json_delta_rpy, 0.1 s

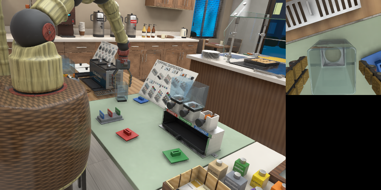R 675 331 870, 0 0 -100, 91 -42 0, 98. Base. Camera -195 -728 1337, 67 65 -36, 72 -69 8

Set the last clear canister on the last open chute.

{"arm": {"grip": 0.52}}
